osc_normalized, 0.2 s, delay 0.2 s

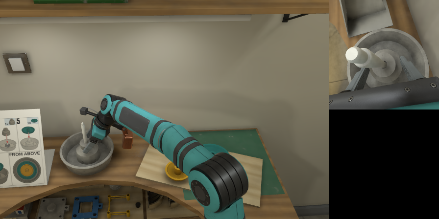R 453 727 89, -21 51 -84, 92 39 0, 75. Camera -332 165 1034, 74 22 -64, 31 -95 3

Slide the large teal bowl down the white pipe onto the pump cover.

[0.069, -0.198, 0.164, -0.046, -0.024, -0.001, -0.36]
